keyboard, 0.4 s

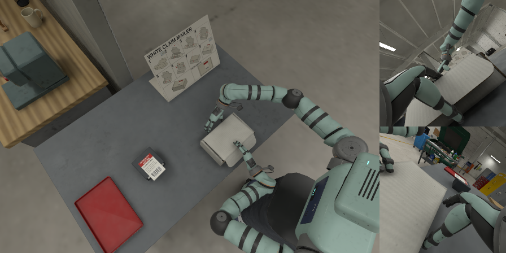R 135 1018 400, 6 97 -22, -78 -9 -62, 81, tips 13 -11 103, 18 88 104, 4 90 105. L 257 1026 273, -37 64 68, 43 76 -48, 81, tips 13 11 103, 18 -89 104, 4 -91 105. Base. Camera 1887, 0 93 36, 100 0 0

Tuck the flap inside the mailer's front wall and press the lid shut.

L> a10 r24 w11 k1 l1 x1
